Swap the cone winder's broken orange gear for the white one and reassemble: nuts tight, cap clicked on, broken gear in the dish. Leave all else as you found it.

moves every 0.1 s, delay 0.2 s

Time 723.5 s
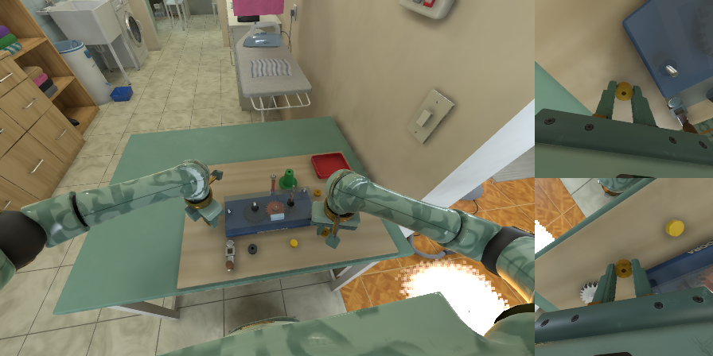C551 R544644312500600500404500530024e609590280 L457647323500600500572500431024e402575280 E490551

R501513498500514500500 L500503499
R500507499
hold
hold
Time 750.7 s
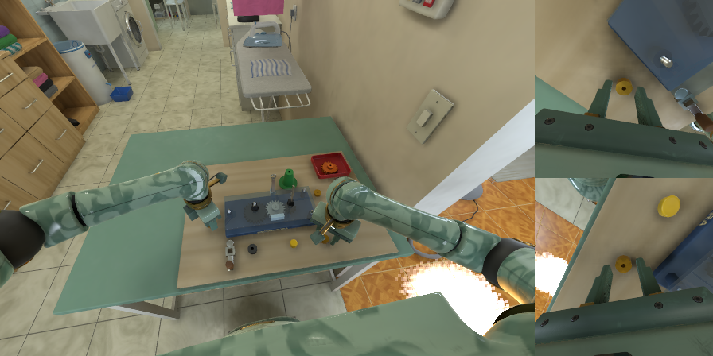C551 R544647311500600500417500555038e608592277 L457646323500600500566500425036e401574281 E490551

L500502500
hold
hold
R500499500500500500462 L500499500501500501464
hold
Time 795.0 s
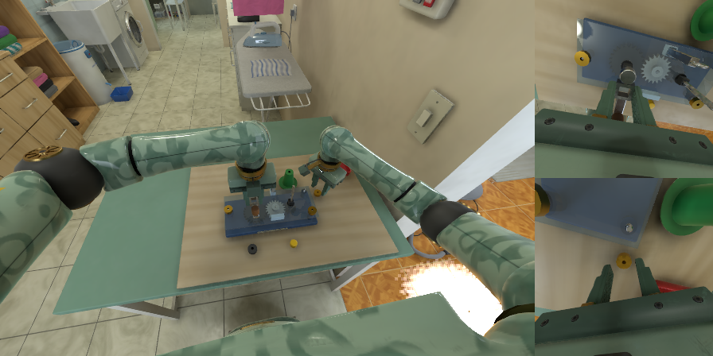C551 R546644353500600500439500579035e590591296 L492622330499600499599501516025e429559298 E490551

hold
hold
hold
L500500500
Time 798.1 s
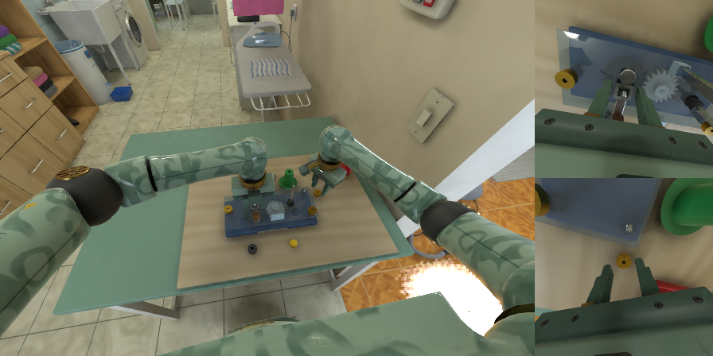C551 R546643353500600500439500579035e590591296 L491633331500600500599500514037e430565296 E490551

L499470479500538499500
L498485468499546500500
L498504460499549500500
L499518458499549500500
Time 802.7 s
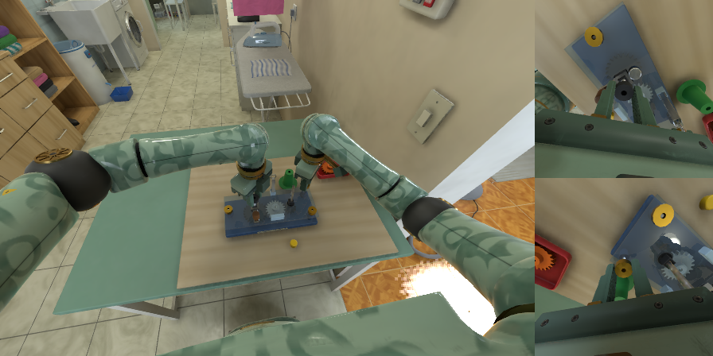C551 R531631348500600500446500416024e582592299 L492625332500600500559500581026e429559298 E490551

R500503500 L500504499
R500505499500499500500 L500504499
R500505499 L500504500
R500505500 L500504500
R500504500 L500505500
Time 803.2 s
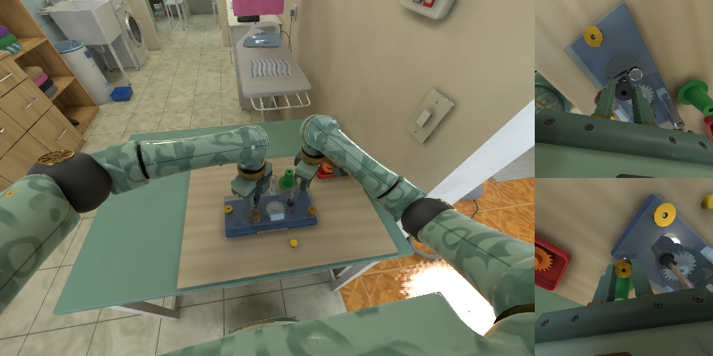C551 R531633348500600500447500415024e582593298 L492627331500600500559500581026e429560297 E490551

R500504500 L500505499
R500504500 L500504499
R500503500 L500502499
hold
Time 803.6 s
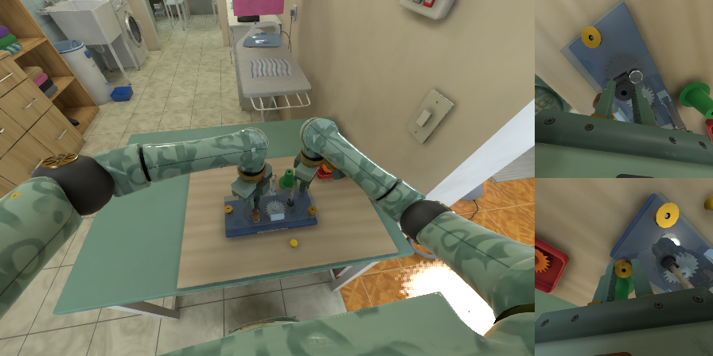C551 R531635348500600499447499415024e581594298 L492629331500600500559500581026e430561297 E490551

hold
R500501500501522500500 L501500500500522500500
R500501500501544500500 L501500499500544500500
R500501500501555500500e500501499 L501500499500554500500
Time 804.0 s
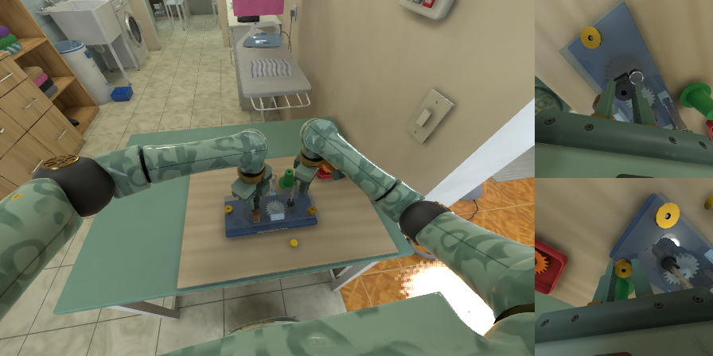C551 R531635348500600499445499417024e581593298 L492629332500600500561500579026e430562297 E490551

R500501500501556500500 L501500499500555500500
R500501500501556500500 L501500499500556500500
R500501500500556500500 L501500499499556500500
R500501500500555500500e499501499 L501500499499556499500
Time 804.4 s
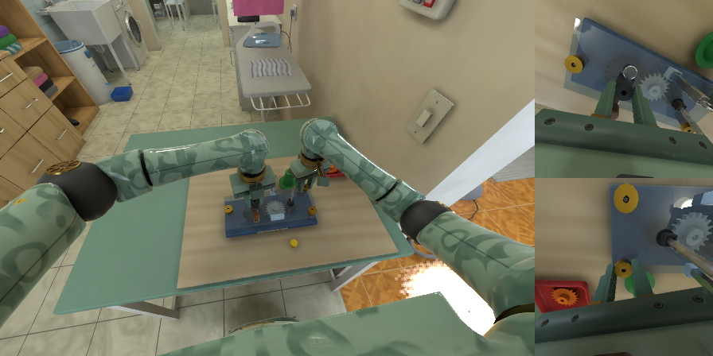C551 R531635348500600500405500469024e582593298 L492629332500600501597500526026e430564296 E490551

R500501500500555500500 L501500499499556499500
R500501500500556501500 L501501499499556499500
R499501500501556501500 L501501499499555499500
R499501500500555501500e500501499 L501501499499555499500
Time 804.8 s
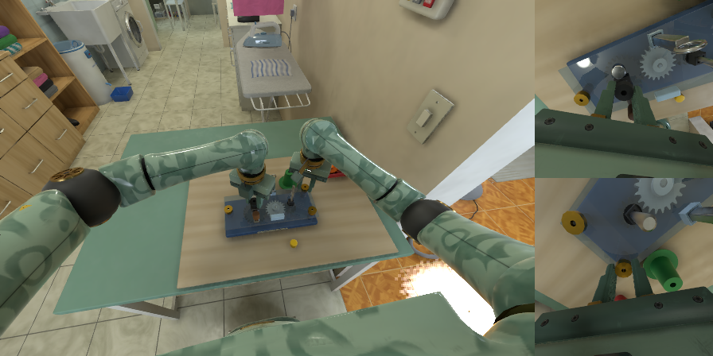C551 R532635349500600499416501554024e582593298 L491629332500600501580501440026e430568295 E490551

R499501500500556501500 L501501499499556499500
R499501500501556501500 L502501498499556499500
R499501500501556501500e501501499 L502501498498556499500
R499501500501555501500 L502501498498556499500
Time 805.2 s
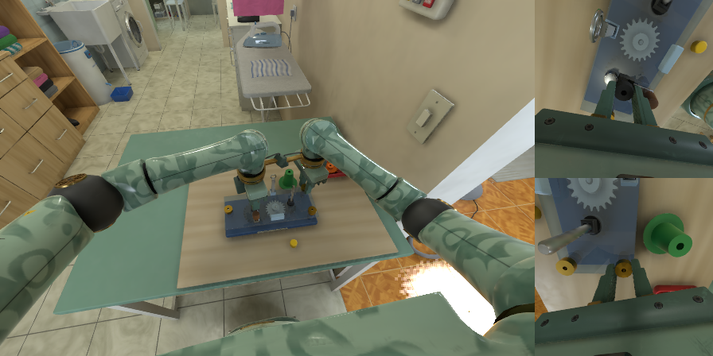C551 R532635349501600499480501598024e583592299 L491629332500600501514501401026e430570294 E490551

R499501500501556501500 L502501498498556499500
R499501500501556501500e500501499 L501501498498556499500
R499501501501555501500 L501501498498555499500
R499501501501555501500 L501501497499555500500
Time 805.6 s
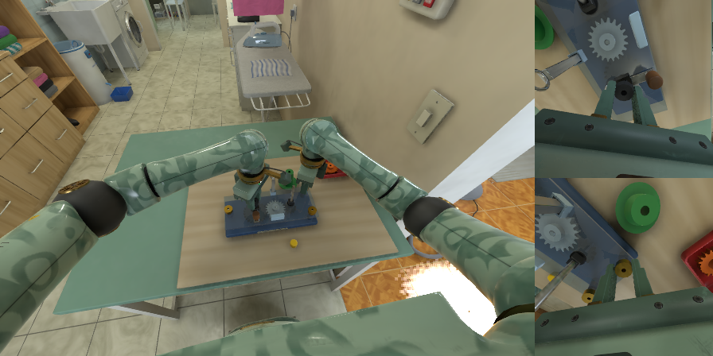C551 R532635348501600499556500583024e583592299 L491629332500600501439501421026e431573293 E490551

R499501501501556501500e501501499 L501501497499556500500
R499501501501556501500 L501501497498556500500
R500501501502552501500 L501501497498552500500
R500501501502534500500 L501501497499534500500
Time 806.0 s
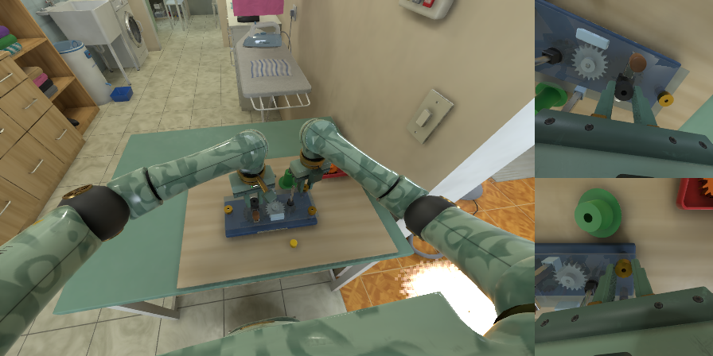C551 R531635348500600499598500519024e583591299 L491629332500600501401500487026e431575292 E490551

R500501501501514500500 L501501497499514500500
hold
hold
R500499500500500500500 L500500500500500500500
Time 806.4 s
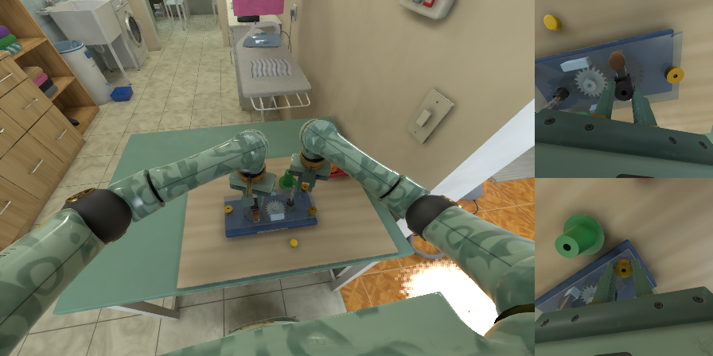C551 R531635348500600500598500479024e584591299 L491629332500600501404500526026e431575292 E490551

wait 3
R500500500500500500510 L500500500500500500510
R500500500500500500509
hold
hold
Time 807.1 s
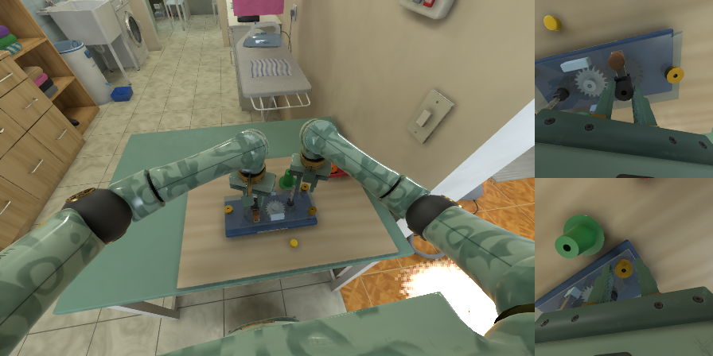C551 R531635348500600500598500479034e584591299 L491629332500600501404500527036e431575292 E490551

R500499499500499500500 L500499499500499500500
R500500500501483500500 L500500498499483500500
R500500500501462500500 L500500497499462500500
R500501500500448500500 L501500498500449501500
R500500500500445499500e497502499 L500500499500445501500
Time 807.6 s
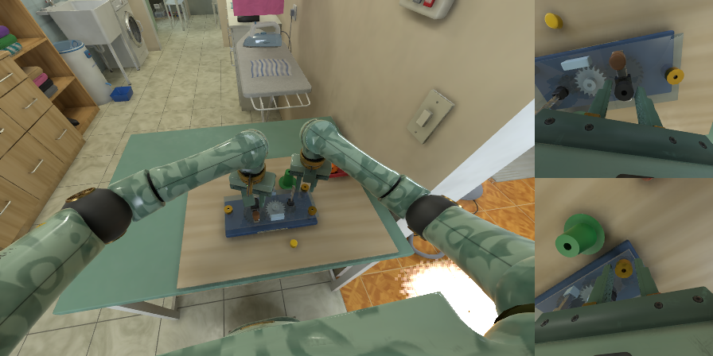C551 R531635348500600500600500495033e584591299 L492629332500600500401500510036e431575292 E490551

R500500500500445499500 L500500500500445501500
R500499499500445499500 L500499500500445501500
R500499499500445499500e499502499 L500499500500445501500
R500499499500445500500 L500499500500445500500
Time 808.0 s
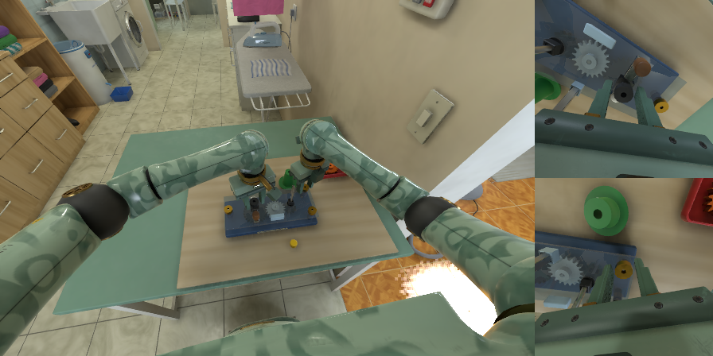C551 R531636348500600500574500568033e583591299 L492630331500600500422500437036e431572293 E490551

R500500499500445500500 L500499500500445500500
R500499500500445499500 L500499500501445501500
R500499500500445499500e497502499 L500499500500445501500
R500499500500445499500 L500499500500445501500e499497501
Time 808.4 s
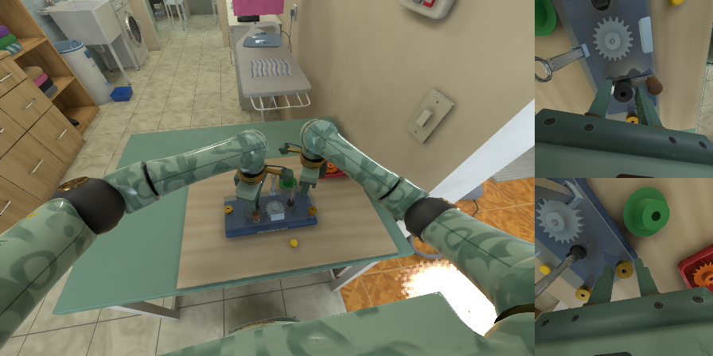C551 R531635348500600500503500600033e583592299 L492629332501600500490500400036e430569294 E490551

R500500499500445500500 L499499500500445501500
R500500500500446500500 L500500499500445500500
R500499500501446500500 L500499500501445500500
R500499499501445499500e498502498 L500499500500445501500
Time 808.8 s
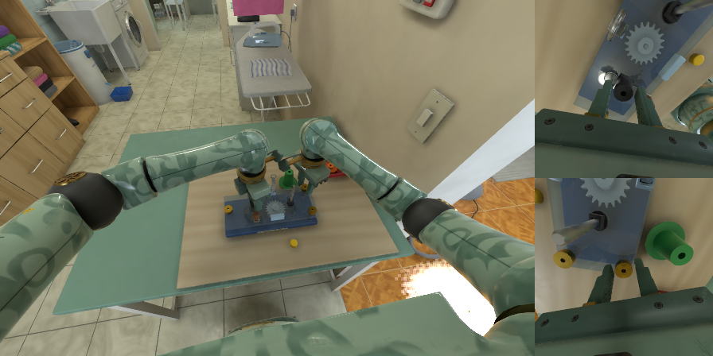C551 R531635348500600499438501579033e582592298 L492629331500600500556500417036e430568295 E490551

R500499499500445499500 L500499500500446501500
R500500499500445499500 L500499500500445500500
R500500500500445500500 L500499500501445500500
R500500500500445500500e498503498 L499499500500445501500
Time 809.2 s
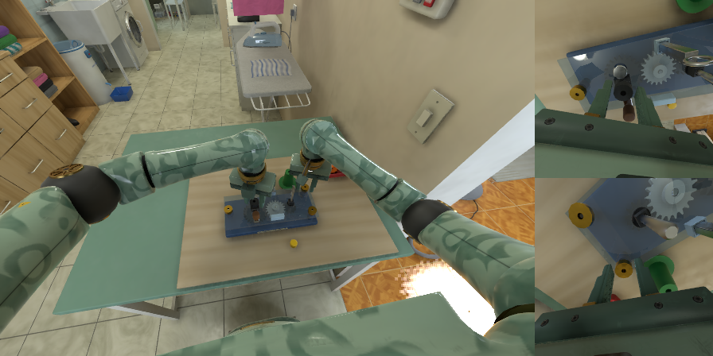C551 R531635348500600500400500502033e582593298 L492629332500600500600500491036e430564296 E490551

R500499500500445500500 L500499499500445500500
R500499499500446499500 L500499500501446500500
R500499499500463499500 L500499500500463500500
R500500499500484500500 L500500499500484500500
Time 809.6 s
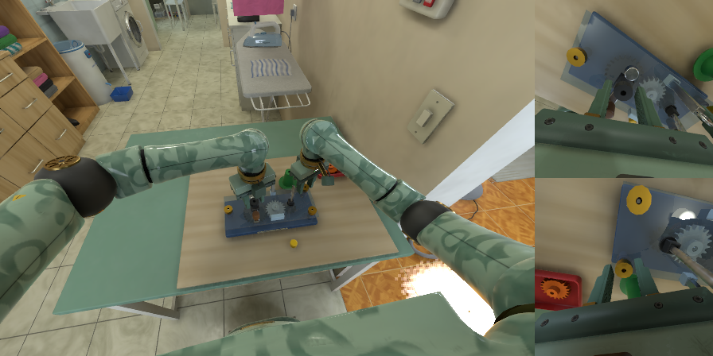C551 R531635348500600500428500430033e582593298 L492629332500600500576500566036e430561297 E490551

hold
hold
R500499500500501500467 L500499500500501500464
hold
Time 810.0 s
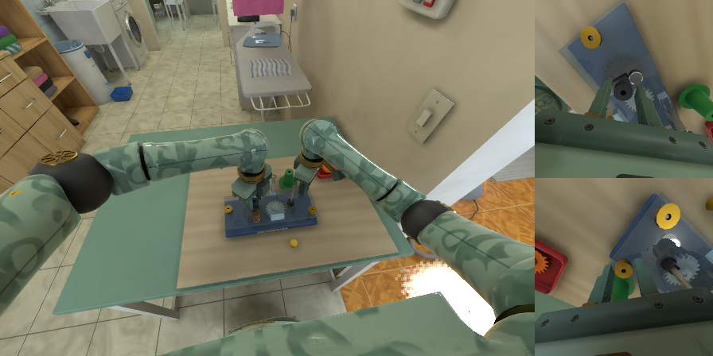C551 R531635348500600500447500415033e582593298 L491629332500600500558500582036e430560297 E490551

hold
hold
R500499500500501500500 L500499500500502500500
R500499500500517500500e498502499 L501499500500518500500
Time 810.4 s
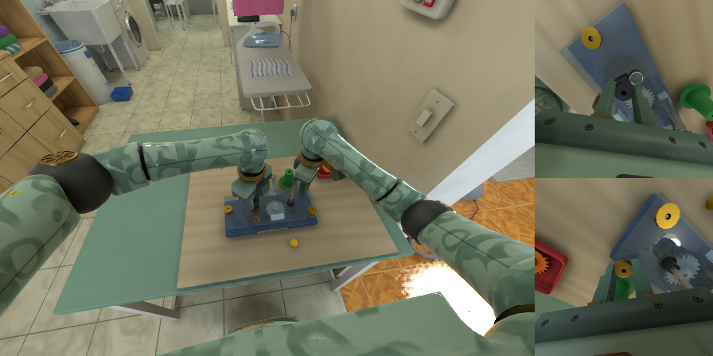C551 R531635348500600500446500416024e582593298 L491629332500600500558500581026e430560298 E490551

R500500500500539500500 L501500500500539500500
R500500500500552500500 L501500500500551499500
R500500500500555501500 L501500500499555499500
R500500500500555501500e500500499 L501500500499556500500
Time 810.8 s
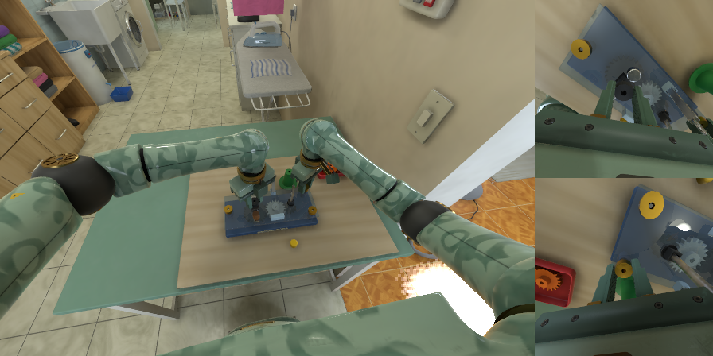C551 R531635348500600500415500448024e582593298 L491629332500600500588500547026e430562297 E490551

R500500500500555501500 L501500500500556499500
R500500500500555501500 L501500500500555499500
R500500500500555501500 L502500499499555500500
R500500500501555501500e501501499 L502500499499555499500
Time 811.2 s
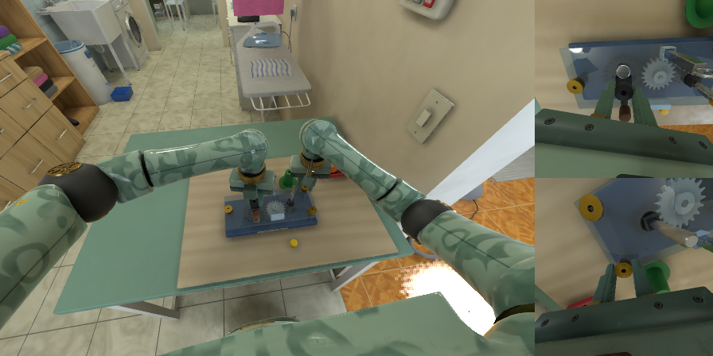C551 R532635348501600499403501524024e582592299 L492629332500600501595500470026e430565296 E490551

R500500500501555501500 L502500499499555499500
R499500500501555501500 L502500499499555499500
R499500500501555501500e501500500 L502500498499555499500
R499500500501555501500 L502500498499555499500
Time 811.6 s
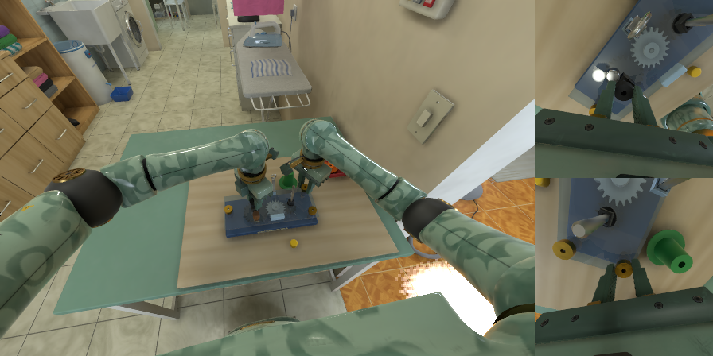C551 R532635348501600499441501581024e583592299 L492629332500600501554501416026e430567295 E490551

R499499500501555501500 L502500498499555499500
R500499500501555501500e501501499 L502500498498555499500
R500500500501555501500 L502500498498555499500
R500500500501555501500 L502500497498556499500
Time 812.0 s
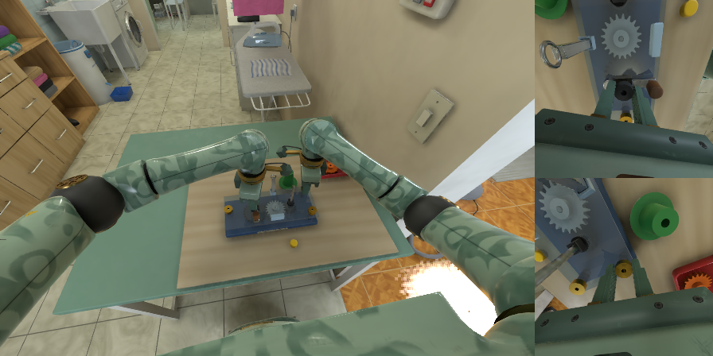C551 R532635348501600499526501597024e583591299 L492629332500600501469501405026e430570294 E490551

R500500500501555501500 L501500497498556499500
R500500500501555501500e501501498 L501500497498555499500
R500500500501555501500 L501500497498555499500
R500500500501555500500 L501500497498555500500
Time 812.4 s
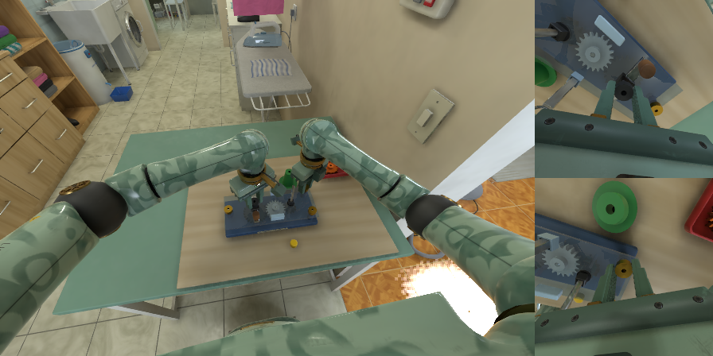C551 R532635348500600499582501558024e584591299 L492629332500600501415501447026e431572293 E490551

R500500500501553500500 L501500497499554500500
R500500500501537501500e500501499 L501500497499538499500
R500499500501516500500
R500499500501504500500 L501500497499503500500
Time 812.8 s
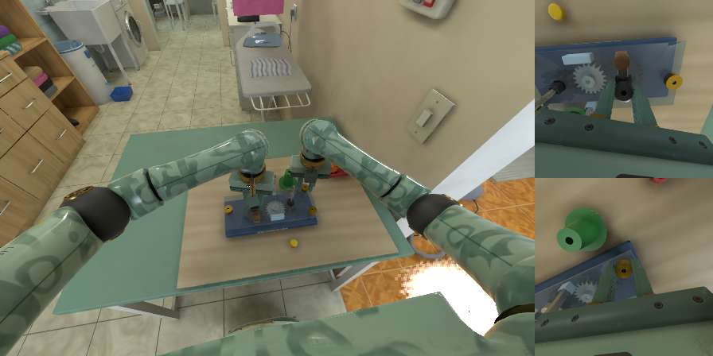C551 R531635348500600499599500486024e584590300 L491629332500600501402500521026e431575292 E490551

hold
L500499499500500500500
hold
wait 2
R500499500501500500510 L500499499500500500510
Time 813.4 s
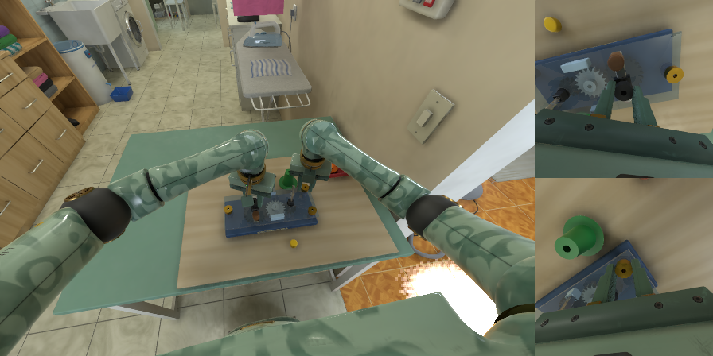C551 R531635348500600500598500478024e584591299 L491629332500600501404500527026e431575292 E490551

R500499500501500500509 L500499499500500500509
hold
R500500500500486500500 L500500499499486500500
R500500500500464500500 L501501498499465500500
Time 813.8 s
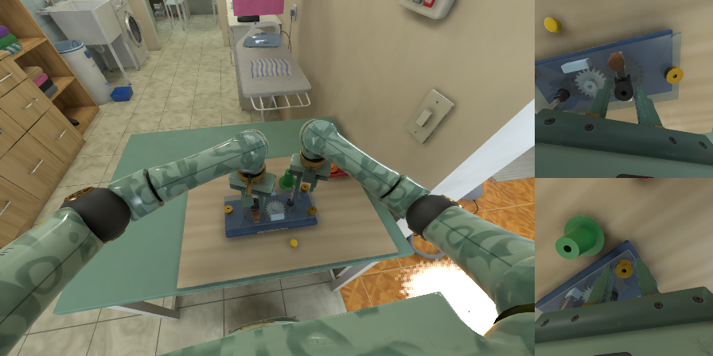C551 R531635348500600500598500478033e584591299 L491629332500600501404500527035e431575292 E490551

R500500499500450500500 L501501498500450501500
R500500499500446499500e498502499 L500500499500445501500
R500500499500445499500 L500499500500445501500
R499500500500445499500 L499499500500445501500
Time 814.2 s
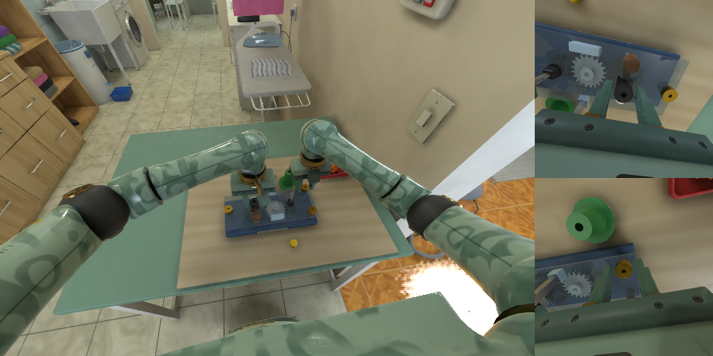C551 R531635348500600500592500539033e584591299 L492629331500600500406500466035e431573293 E490551

R500499500500445500500e498502499 L500499500500445500500
R500499500500445500500 L500500500500445500500
R500500499500445499500 L500500500500445501500
R500499499500445499500 L500499500500445501500
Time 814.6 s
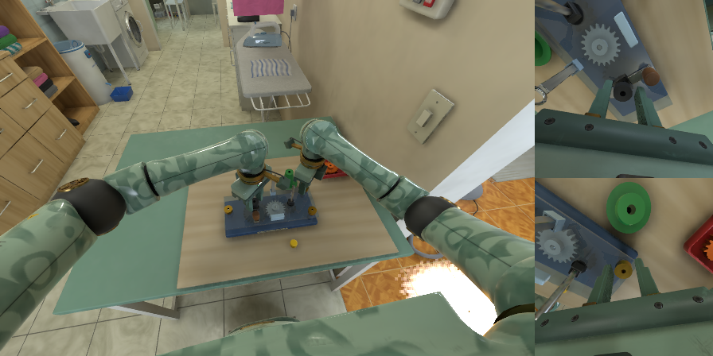C551 R531635348499600500537501593033e583592299 L492629331501600500458500409035e430571294 E490551

R500499500500445499500e498502498 L500499500501445501500
R500499500500445500500 L499499500501445501500e499497501
R500500499500445500500 L500499500500445500500
R500500499501445500500 L500500500500445500500
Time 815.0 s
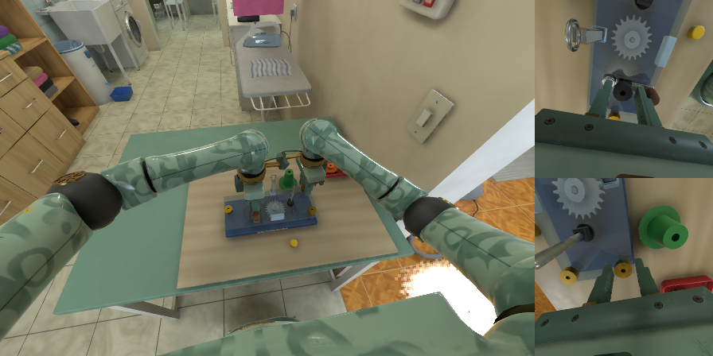C551 R531635348500600499468501595033e583592299 L492629331500600500526500403035e430568295 E490551

R500500500501445499500 L500499500500445501500
R500499500500445499500e498502499 L500499500500445501500
R500499500500446499500 L500499500500446500500
R500500499500445500500 L500500500500445500500
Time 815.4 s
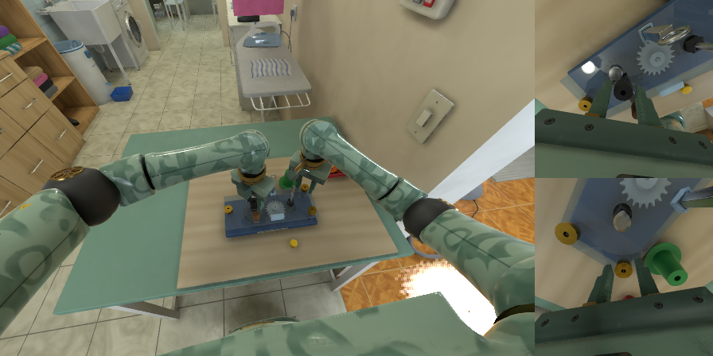C551 R531635348500600500406500535033e582592298 L492629332500600500591500460035e430566296 E490551

R500500499500445500500e499502498 L500499500501445500500
R500499499500445500500 L500499500501445501500
R500499500500445499500 L499499500500445501500
R500499500500445499500 L500499500500445500500
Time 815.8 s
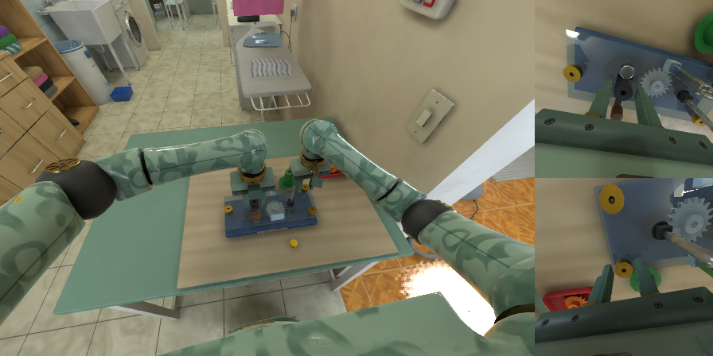C551 R531635348500600500409500458033e582593298 L491629332500600501593500536035e430562297 E490551

R500500500500459500500e498503498 L500500500500459500500
R500500499500480500500 L500500499500480500500
L500499499
hold
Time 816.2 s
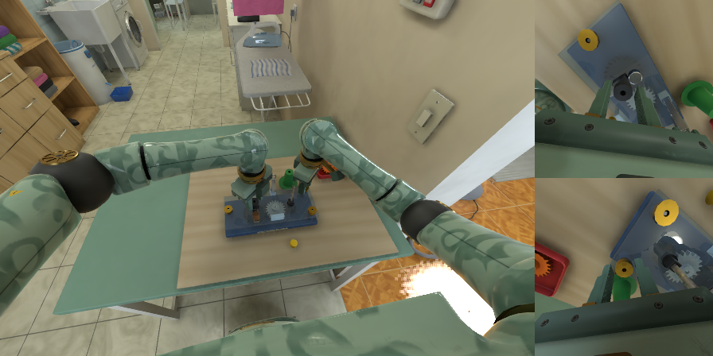C551 R531635348500600500446500416033e581594298 L491629332500600500558500581035e430560298 E490551

R500499500500500500466 L500500500500500500465
hold
hold
hold
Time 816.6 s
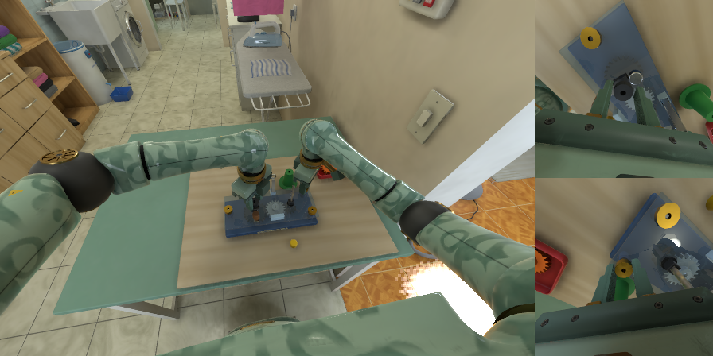C551 R531635348500600500447500415024e581593298 L491629332500600500558500581027e430560298 E490551

hold
R500500500500514500500 L501500500500514500500
R500500500500535500500 L501500500500536499500
R500500500501550501500 L501500500500550499500
R500500500501555501500e501500499 L501500499500555499500
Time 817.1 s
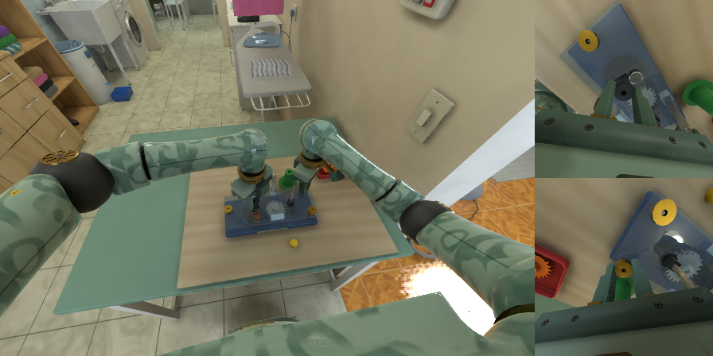C551 R531635348500600500429500429024e582593298 L491629332499600500575500566027e430561298 E490551

R500500500500555501500 L501500499500555499500
R500500499500555501500 L501500499499555499500
R500500499500555501500e501500500 L501500499499555499500
R500500499500555501500 L501500499499555499500
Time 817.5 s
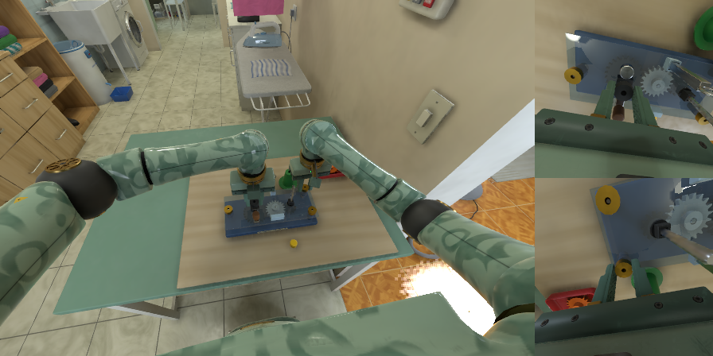C551 R531635348501600500400501501024e582593298 L491629332499600501600501493027e430564296 E490551

R500500499500555501500 L501500499499555499500
R499500499500555501500e501500500 L501500499499555499500
R499500500501555501500 L501500498499555499500
R499500500501555501500 L501500498498555499500
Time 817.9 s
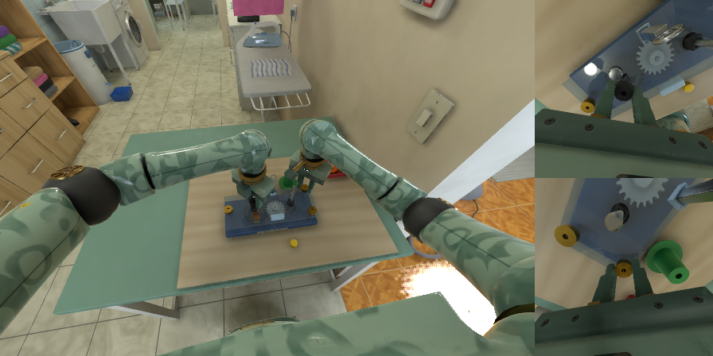C551 R532635348501600499430501572024e583592299 L492629332500600501565501424027e430567295 E490551

R499500500501555501500e501501499 L501500498498555499500
R499500500501555501500 L501500498498556499500
R499500500501555501500 L501500498498556499500
R499500500501555501500e501501498 L501500498498555499500
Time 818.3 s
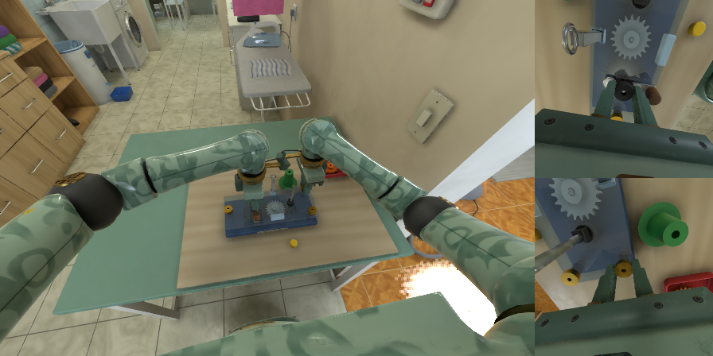C551 R532635348501600499502501600024e583591299 L492629332500600501491501400027e430569294 E490551

R499500500501555501500 L501500498498555499500
R499500500501555501500 L500500498498555499500
R499500500501555501500 L500501498499555500500
R499500500501555501500e500501499 L500501498499555500500
